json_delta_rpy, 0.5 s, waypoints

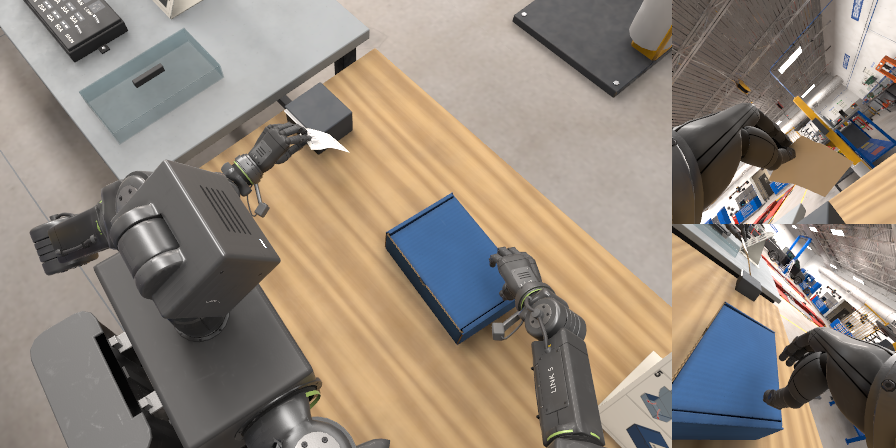R 527 -92 961, 10 25 -96, 35 90 26, 44, tips 13 10 104, 17 67 105, 3 67 105, -10 69 102, -23 70 91. L 379 347 1003, 88 11 -46, -46 0 -89, 0, tips 13 -35 104, 16 -43 106, 3 -42 104, -11 -39 103, -23 -39 92. Base. Camera 89 -294 2034, 21 39 -90, 84 -54 -4

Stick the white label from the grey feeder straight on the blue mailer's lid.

{"right": {"position": {"x": 19.8, "y": 6.3, "z": 8.6}, "rotation": {"roll": -3.3, "pitch": 1.5, "yaw": 2.5}, "grip": 0.35, "thumb": {"thumb_x": 0.0, "thumb_y": 7.4, "thumb_z": 0.0}, "index": {"index_x": 0.1, "index_y": -9.6, "index_z": 0.0}, "middle": {"middle_x": 0.0, "middle_y": -10.1, "middle_z": 0.0}, "ring": {"ring_x": 0.0, "ring_y": -10.1, "ring_z": 0.0}, "little": {"little_x": 0.1, "little_y": -11.3, "little_z": 0.0}}, "left": {"position": {"x": 36.5, "y": -142.2, "z": -6.2}, "rotation": {"roll": 3.7, "pitch": -0.4, "yaw": -3.3}, "thumb": {"thumb_x": 1.1, "thumb_y": -14.9, "thumb_z": -6.2}, "index": {"index_x": -0.1, "index_y": 14.3, "index_z": -6.3}, "middle": {"middle_x": 0.3, "middle_y": 7.0, "middle_z": -2.6}, "ring": {"ring_x": 0.8, "ring_y": 3.0, "ring_z": -1.2}, "little": {"little_x": 0.0, "little_y": 0.1, "little_z": 0.0}}, "base": {"forward": -0.1, "left": 0.0, "turn_left": 0.0}}
